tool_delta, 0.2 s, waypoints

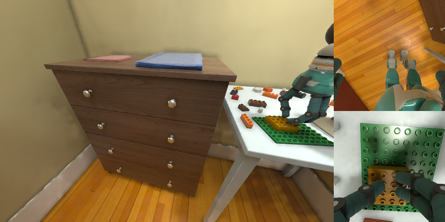R 407 211 301, 0 100 0, 4 0 -100, 13, tips 0 -14 142, 12 16 145, -12 15 144. L -264 -132 -16, 0 100 0, 70 0 72, 126, tips 0 75 145, 12 -74 147, -12 -74 147. Base. Head -46 32. Camera 258, 0 53 85, 100 0 0

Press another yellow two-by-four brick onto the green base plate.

R500500492499501501523t500486504i500509502m500510503 L500499500500500500500 B500500500 E501500
